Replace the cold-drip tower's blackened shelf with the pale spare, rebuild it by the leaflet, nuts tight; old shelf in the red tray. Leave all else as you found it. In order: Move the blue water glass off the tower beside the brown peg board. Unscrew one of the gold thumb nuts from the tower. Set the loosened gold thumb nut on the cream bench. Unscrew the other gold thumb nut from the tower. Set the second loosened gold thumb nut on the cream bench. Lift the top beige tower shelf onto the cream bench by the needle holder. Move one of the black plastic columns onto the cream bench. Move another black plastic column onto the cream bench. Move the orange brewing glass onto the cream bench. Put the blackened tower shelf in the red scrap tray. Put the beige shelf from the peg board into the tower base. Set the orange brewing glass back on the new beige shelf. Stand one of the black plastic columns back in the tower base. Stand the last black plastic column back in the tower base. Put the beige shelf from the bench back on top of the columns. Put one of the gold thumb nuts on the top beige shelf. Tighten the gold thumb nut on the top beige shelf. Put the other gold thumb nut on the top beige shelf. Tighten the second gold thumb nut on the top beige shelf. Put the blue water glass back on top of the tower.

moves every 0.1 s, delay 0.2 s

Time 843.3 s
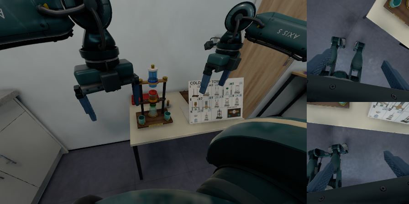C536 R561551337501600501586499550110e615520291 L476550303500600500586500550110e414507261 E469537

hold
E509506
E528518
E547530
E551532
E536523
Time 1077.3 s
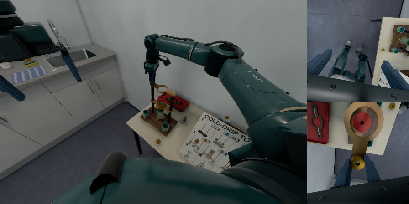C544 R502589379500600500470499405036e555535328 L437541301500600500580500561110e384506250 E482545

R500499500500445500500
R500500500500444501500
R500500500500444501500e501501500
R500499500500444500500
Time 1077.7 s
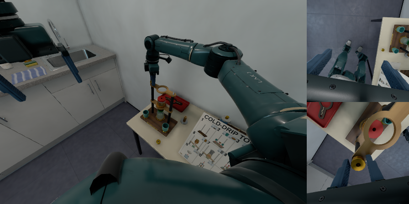C544 R502590380500600500536500407036e556536328 L437542301500600501580500561110e384506250 E482545

R499499500500444500500
R499500500500443500500e500500499
R501501500500443500500
R501500500500443501500
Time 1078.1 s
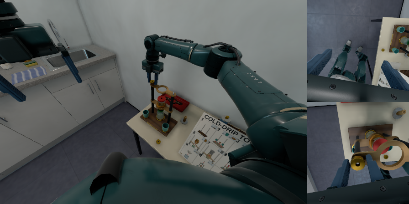C544 R502590379500600499593500464036e555536328 L437542301500600500580500561110e384506250 E482545

R500500500500444501500e499499501
R500500500500443500500
R499499500500443500500
R500500500500444500500
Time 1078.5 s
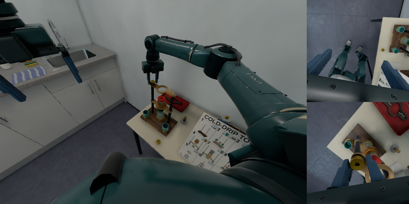C544 R502590379499600499589501546036e555536328 L437542301500600500580500561110e384506250 E482545

R500500500500443501500e500498500
R500500500500444501500
R500499500501445500500
R500500500500444500500
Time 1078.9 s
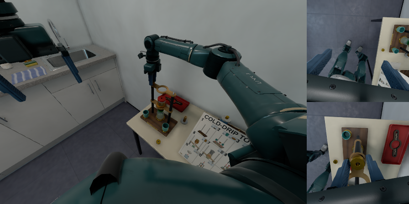C544 R502589379499600499525501597036e555536328 L437541301500600500580500561110e384506250 E482545

R500500500500444500500
R500500500500443501500e501498500
R500500500500443501500
R500500500500448500500
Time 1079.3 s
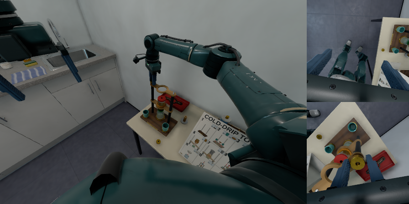C544 R502589379500600499445500584036e555536328 L437541301500600500580500561110e384506250 E482545

R500501499500467500500
hold
hold
R500499501500500500500
